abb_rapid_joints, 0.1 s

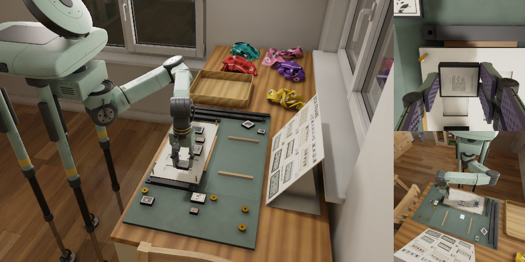R joints -47 105 78 120 70 92 15, 610 -109 102, 0 -1 -100, -100 0 0, 47. Torso joints 618. Base. Camera 909 -988 922, -22 78 -59, 97 26 -2
MoveAbsJ [-47.4,105.4,77.6,120.2,70.3,92.2,14.8], vmax, fine, tool0;
g_MoveTo 46.6;
Set_torso [618.3];
Set_base [0.0,0.0,0.0];

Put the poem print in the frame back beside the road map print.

MoveAbsJ [-55.8,103.8,76.7,121.4,71.1,93.9,21.8], vmax, fine, tool0;
g_MoveTo 36.9;
Set_base [0.0,-0.1,0.0];
